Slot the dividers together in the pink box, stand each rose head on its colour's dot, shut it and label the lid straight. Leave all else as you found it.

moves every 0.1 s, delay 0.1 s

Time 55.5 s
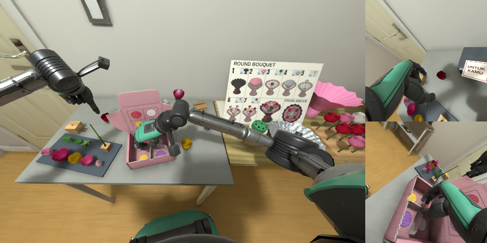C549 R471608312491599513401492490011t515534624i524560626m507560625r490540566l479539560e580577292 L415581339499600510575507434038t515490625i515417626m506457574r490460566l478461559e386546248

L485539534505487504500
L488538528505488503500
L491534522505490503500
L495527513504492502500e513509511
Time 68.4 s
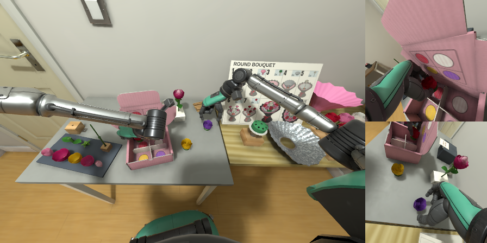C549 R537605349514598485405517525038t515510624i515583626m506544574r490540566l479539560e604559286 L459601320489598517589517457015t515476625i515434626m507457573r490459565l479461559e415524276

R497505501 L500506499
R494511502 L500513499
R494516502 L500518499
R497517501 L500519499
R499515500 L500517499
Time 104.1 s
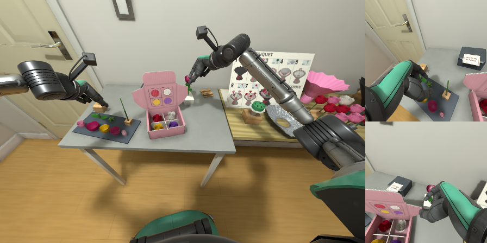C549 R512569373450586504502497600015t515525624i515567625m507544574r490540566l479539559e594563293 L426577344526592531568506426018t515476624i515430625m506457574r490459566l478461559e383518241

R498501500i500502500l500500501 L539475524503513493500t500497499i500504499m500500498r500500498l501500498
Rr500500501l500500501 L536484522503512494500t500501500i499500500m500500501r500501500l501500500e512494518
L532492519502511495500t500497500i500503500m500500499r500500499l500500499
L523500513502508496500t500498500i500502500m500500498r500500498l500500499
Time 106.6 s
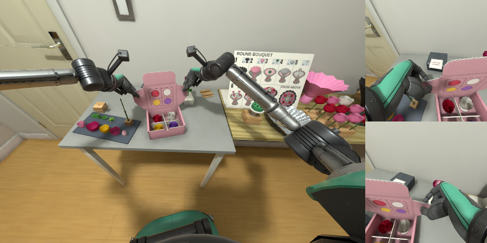C549 R506580374450586504501497600004t515534624i516562625m507544574r490540566l479539560e590568293 L452580360543586527549503413005t515467624i515438625m506457574r490460566l479461560e394520259

R500500500t500504500i501496500 Lt500496500i501504500
Rt500504500i501495500 Lt500495500i501504500
Rt500505500 Lt500495500i500504500
Rt499505500i500495500 Lt500495500i500504500
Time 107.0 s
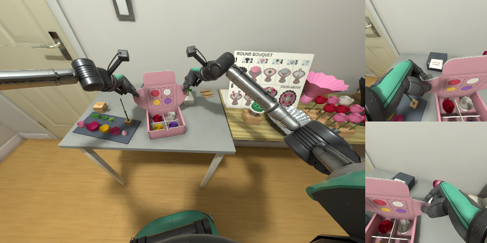C549 R506580374450586504501497600000t515539625i516556626m507544574r490540566l479539560e590568293 L452580360543586527549503413000t515461625i516443625m506457574r490460566l479461560e394520259

Rt499502500i500495500 Lt500496500i500504500
Rt500504499i500497499r500500499 Lt500496499i500503499
Rt501509496i502492496m500500498r500500497l500500498 Lt501491497i502508497m500500498r500500498l500500498
Rt502515494i503487494m500500497l500500497 Lt501486494i502513494m500500497r500500497
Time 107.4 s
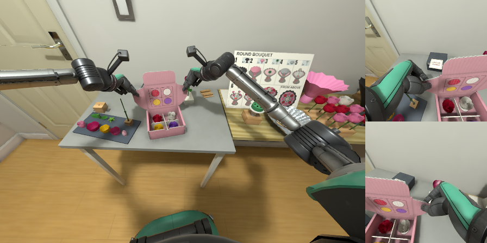C549 R506580374449586504501496600000t515539625i516554626m507544574r490540566l479539560e590568293 L452580360543586527549503413000t515460625i516445626m506457574r490460566l479461560e394520259

Rt502516494m500500497r500500497 Lt501486494i502514494m500500497r500500497l501500497
Ri502486494m500500497r500500497l501500497 Lt501485494m500500497r500500497
Rm500500497r500500497 L500499499m500500497r500500497l501499498
Ri501485494m500500497r500500497l500500498 Lm500500497r500500497l501500498
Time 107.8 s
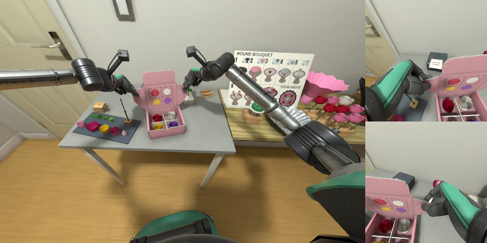C549 R506580374450586504501497600000t516542624i517554626m507544570r491540561l479539555e590568293 L452580360543586527549503413000t515458624i516446625m506457570r490460562l479460556e394520259

Rm500500497r500500497l500500498 Lt502486495m500500497r500500497l500500498
hold
Rm500500497r500501497l500501498 Lm500500497r500499497l500500498
R501500499500502500500 L500499499500498500500
R501500497500506501500m500500497 L501499497501494500500m500500497l500499498
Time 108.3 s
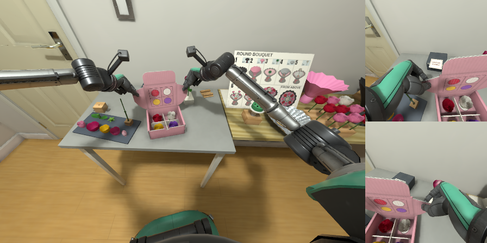C549 R506580374449586504501497600000t515542624i516554625m507544566r491540558l479540553e590568293 L452580360543586527549503413000t515459624i516446625m507456566r491460558l479460553e394520259

R501500495500511500500r499501499l500501499 L501500496500489500500
R501499494500515500500 L502500495500485500500m500499498r499499499
R501499494500517500500m500501499r499501499l500501499 L502499495500483500500
R500500494500518501500 L502499494501482500500m500499499r499499499l500499499e509498509
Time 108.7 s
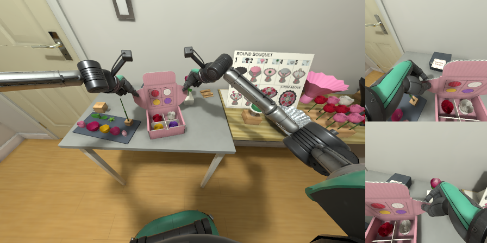C549 R506580373450586512518497598000t514542624i516554625m507544564r490541557l478541552e589570292 L453580359538586534562503422000t515459624i516446625m507456563r490459557l479459552e395521261

R500500493500518502500e493505502 L503499494501481499500e510497510
R500500493501518503500r500502499 L503500493502482498500e509500509
R500499492501518504500 L504499493504483497500i502513495r500498499e510500509
R499501491502517505500 L505501493505483496500
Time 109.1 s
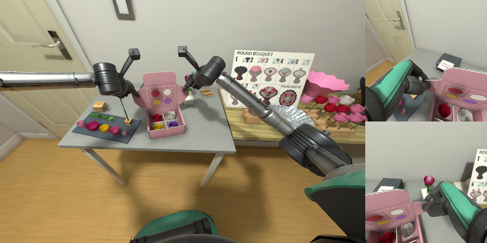C549 R506580371452584524539497592000t513542624i516554626m507545563r490542556l478541551e587571292 L454580357531585543578503438000t513459624i516446625m507455563r490458556l478459551e398519264

R497500490504516507500t506514495 L507500492507484496500t505485495
R495502487505514509500 L510501491509486495500
R492502485507510510500 L514501491511490494500
R488502484508505511500 L518502491512494494500t507489496e503517506
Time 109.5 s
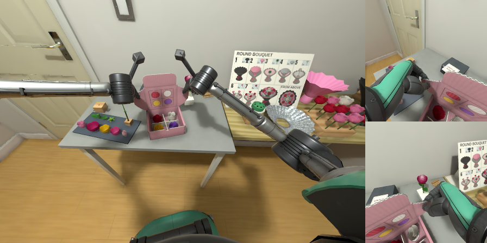C549 R506580367451577541561498579000t512543623i516556626m507545563r490543556l478541551e584577289 L455580354524577559591503459000t511455623i516443626m507455563r490457556l478458551e402523268

R484503484508502511500t507510497 L521503492512498495500e503524506
R482503485508501509500 L523503494511499496500t509493498e505527507
R483502488507500507500 L520502497509500497500e506523506
R485502491505499505500 L517502499507501498500e506518505
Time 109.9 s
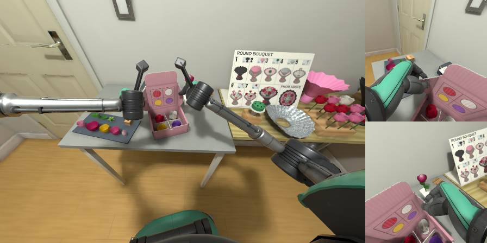C549 R502581362445565552566497575000t519542624i516558626m507545563r490543556l478541551e584582285 L462580352525565572594503465000t514455623i516442626m507455563r490457556l478458551e403532270

R489502494t497511496 L512502501504501498500t503491496i503517494e504512503
R492501496501497502500 L508501501502502499500
Lt497490496
hold
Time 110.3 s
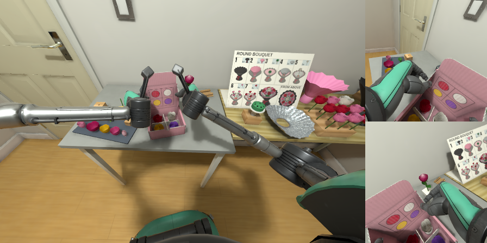C549 R499581361443561555567496574000t519542624i515559627m507545563r490543556l478541551e584583284 L464581352525561575594504466000t520456624i515441626m507455563r490457556l478458551e404535271

hold
R495503494502498502500t495509496i503481493 L507503496503502499500t496492497i503518494
R496506490504497503500t495508497i503482494 L508506492505503499500t496494497i503517494e498514498
R497508485506497504500t495507497i503483494 L509508487507503499500t496494498i503516495e497522496
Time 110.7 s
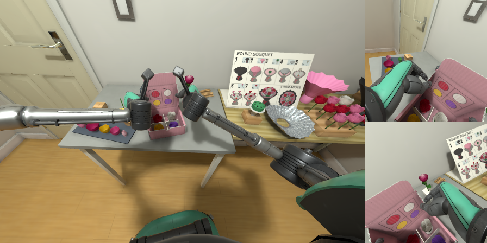C549 R500581360442559556567495574000t519542624i515559627m507545563r490543556l478541551e584583284 L465581351525559577594505467000t519457624i515440627m507455563r490457556l478458551e404535270

R498510484506497504500 L509510486507503500500t496494498e497525495
R498511484506497503500t496507497i503484494 L509512486506503501500t496494498e499526495
R498513485505497502500 L508513487506503501500i503515495e500526495
R499514486505497502500i503484495 L508514488505502501500t497494498e500527494
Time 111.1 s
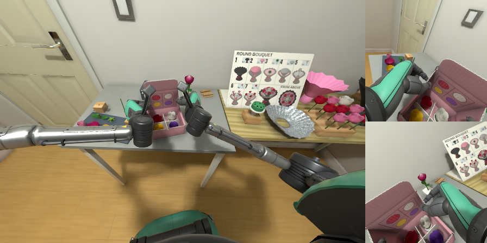C549 R501585354440551561567491574000t517540625i516559626m507545563r490543556l478541551e590586277 L466585345524550583594510467000t516459624i516440627m507455563r490457556l478458551e402547268

R499515486505497502500 L507515489505502501500i502515495e500527493
R499516487505498501500 L507516489505503501500e500526491
R499518489504498501500i502485495 L506518490505503501500e500526490
R499518490504498501500 L505518491505502501500t500492497e501526489
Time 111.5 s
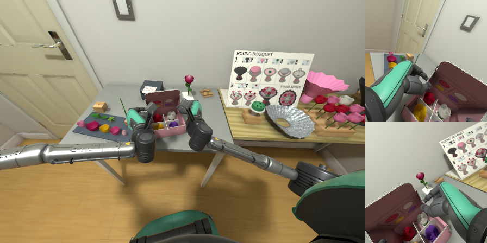C549 R502590349438544565567486573000t515539625i516559627m507545563r490543556l478541551e593587272 L467590340524544587593514467000t514460625i516440626m507455563r490457556l478458551e402557265

R500519491505497501500t499509498 L504519492504502501500e501526488
R500519492505498501500 L504518492504502501500e501524488
R500518493504498501500 L503518493504502501500e502523488
R499515495503498501500 L503515495504502501500e502518489
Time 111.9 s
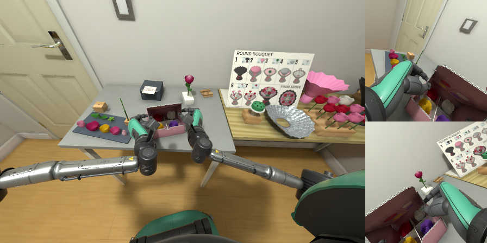C549 R503596346437538568567482572000t514538625i516558626m507545563r490543556l478541551e596588267 L468596337523538590593517468000t514460624i516441626m507455563r490457556l478458551e403567260

R499512497502498501500 L502512497503502501500e502513491
L502507499e501507495
R498504499
Rt501511496
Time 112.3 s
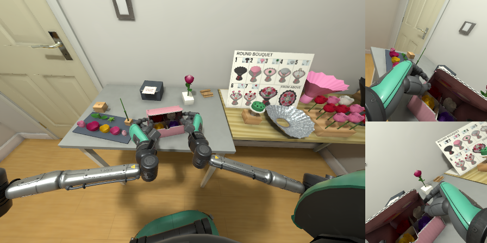C549 R504599345436536568567481572000t514538625i516558626m507545563r490543556l478541551e596588265 L468598336523535591593519469000t514460624i516441626m507455563r490457556l478458551e404570258

R498502500
Rt501510497i502487496 Lt501494499i501510497
Rt501508497i502488496r500500501 Lt500498499i500504499
Rt502507498i502489497m500500501r500499502l500500501 Lt500501500i500499500
Ri502490497m500499502r500499502l501499502 Li500499500
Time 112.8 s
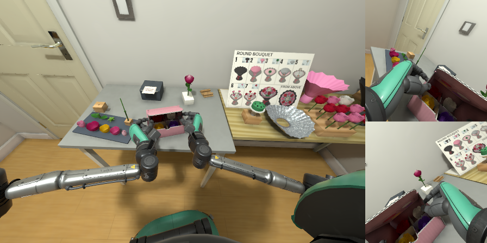C549 R504599345436536568567481572000t514538625i516558626m507545563r490543556l478541551e596588265 L468598336524535591593519468000t514461625i515441626m507455563r490457556l478458551e404570258

R498502500500499499500t501507498m500499503r500499502 Lt500502500i500499500
Ri501491497r500499502l501499502 Lt500503500i500499500
Rt500506498m500500502 Lt500507500i500497499m500500502r500501501l500501501
Ri501492498m500500502r500500502 Lt501511500i500492498r500501502
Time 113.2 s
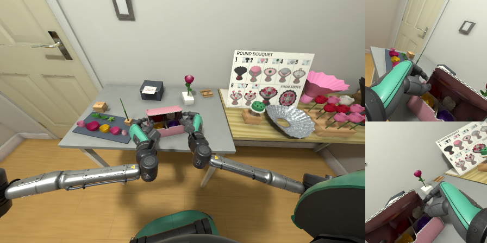C549 R504599345436535569567480572000t515538625i516557626m507544566r490542559l479540553e596588265 L468599336524535590593519468003t514463625i515436627m507455563r490457556l478458551e404570258

Rl500500501 Lt501515500i500486498m500501507r500502506l501502505
Rt501506499r500500501 Lt501517500i500482498m500501504r500501504l501501504
R499501500m500500501l500500501 Lt500518500i500481499m500501508r500501506l501502504
L500500500t500518500i500483500r500501505l500500504
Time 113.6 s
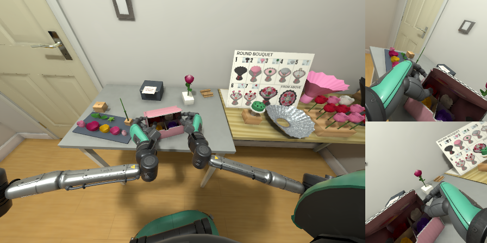C549 R503599345436536568566480572000t515539625i516556626m507544568r490542560l478540555e596588265 L468599336524536590593519467024t515478625i515422625m507456568r490459560l478461555e404570258

Lt500518500i500486501
Lt500513500i500493501l501500502
Rr500499501 Li500499500r500500501l501500501
Lm500500501
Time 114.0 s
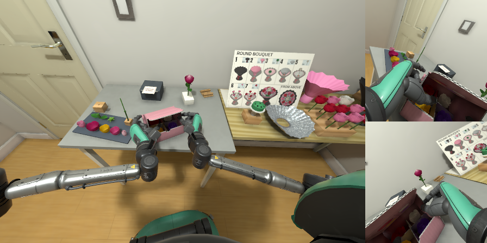C549 R503599345436536568566480573000t515539625i516556626m507544568r490542561l478540555e596588265 L468599336524536590593519467057t515501625i515403625m507457573r490460565l479461559e404570258

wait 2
L500500499
L497496491e495504492
L494492484498501501500e489506484
L489487485494505501500e480500478
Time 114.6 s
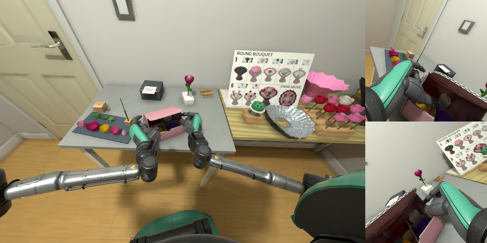C549 R503599345436536568566480573000t515539625i516555626m507544568r490541561l478540555e596588265 L468598334525536590592519467057t515503625i515404625m507457574r490460566l479461559e402571254

L486484492490509502500e473489476
L484483498487512503500e470479478
L484482502486513503500e472471482
L485483503486513503500
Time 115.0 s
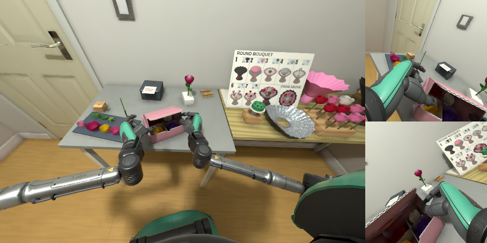C549 R503599345436536568566480573000t515539625i516555626m507544568r490541561l478540555e596588265 L463593331532547582588517455057t515503625i515404625m507457574r490460566l479461559e393567248

L487482503486513502500
L491483504485513502500
L495481506485513502500
L498480509485513503500
